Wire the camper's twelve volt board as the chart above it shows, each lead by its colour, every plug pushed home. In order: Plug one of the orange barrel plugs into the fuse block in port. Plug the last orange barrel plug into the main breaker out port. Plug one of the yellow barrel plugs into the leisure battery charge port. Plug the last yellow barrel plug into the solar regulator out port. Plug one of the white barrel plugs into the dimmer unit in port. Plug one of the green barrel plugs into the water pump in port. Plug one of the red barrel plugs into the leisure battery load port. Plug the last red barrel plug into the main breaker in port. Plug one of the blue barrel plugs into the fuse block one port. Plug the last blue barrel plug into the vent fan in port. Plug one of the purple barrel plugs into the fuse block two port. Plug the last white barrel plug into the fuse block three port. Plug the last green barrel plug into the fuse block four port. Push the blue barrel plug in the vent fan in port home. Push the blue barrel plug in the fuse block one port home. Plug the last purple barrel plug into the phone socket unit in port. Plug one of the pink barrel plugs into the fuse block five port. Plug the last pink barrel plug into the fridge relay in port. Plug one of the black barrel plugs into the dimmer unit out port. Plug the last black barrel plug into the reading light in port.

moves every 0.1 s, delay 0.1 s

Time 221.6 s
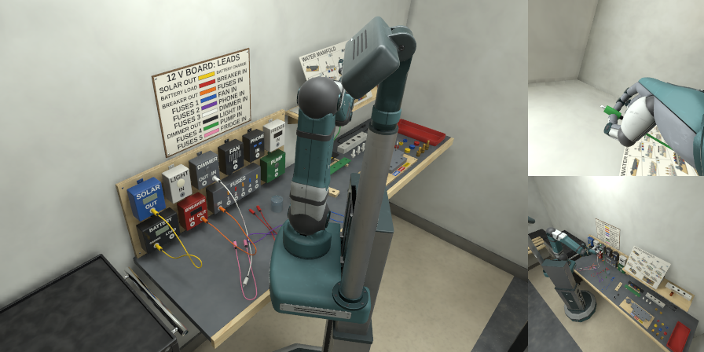C535 R570603575470452583595494531002t519534607i519557608m507546562e530588453

R498506497501500500500
R498512495502500499500
R497516493503500499500
R496519492503500499500
R495520492504500499500
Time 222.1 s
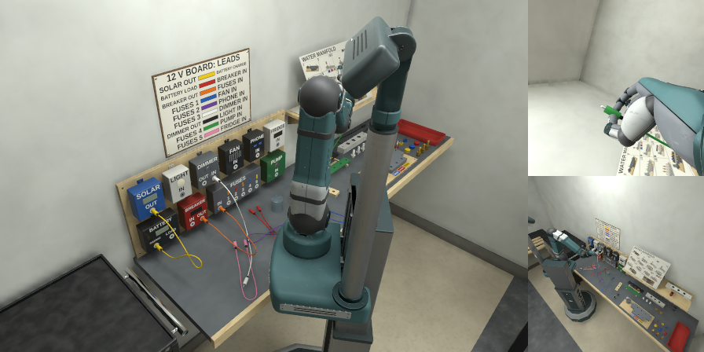C535 R569610571469450581595491531002t519534607i519557608m507546562e531588456

R495521491504500499500
R496521492503500499500t501508497
R496520492503500499500t501509496i501491494
R495520491504500498500
R495520491504500498500t501507497i501493496
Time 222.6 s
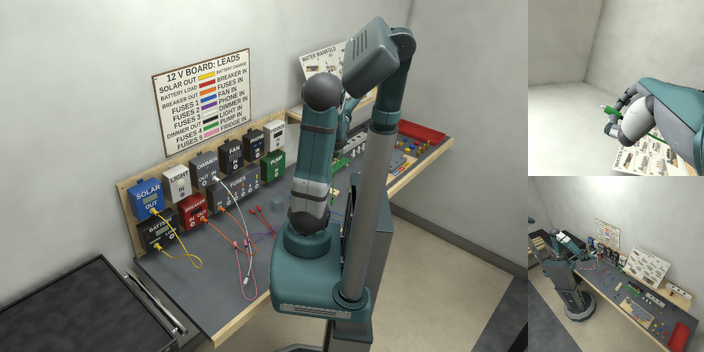C535 R567620567468446578594487530002t519534607i518557607m507546562e534589464

R496521493503499499500t502508496i502492495
R498525496t501507497
R500530501498500501500i501493496
R506535512493500503500
R511538522489501504500
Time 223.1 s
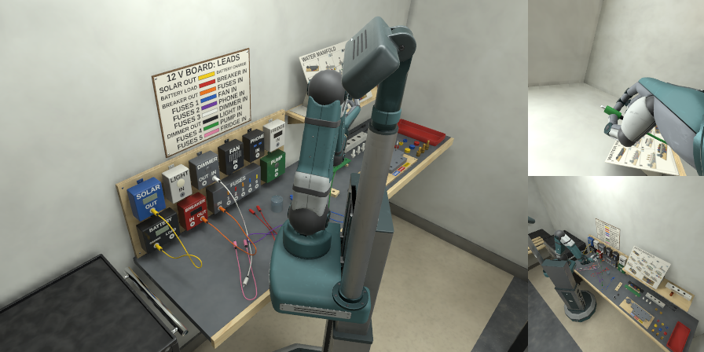C535 R567635567468447579595489530002t519534607i518557607m507546562e539592477

R516539532485501506500
R519539539482501507500t501508497i502492495
R521538543480501507500t501510496i502490494
R522539545480501508500t502512495i503489493
R520544543479501508500t502513494i502488492
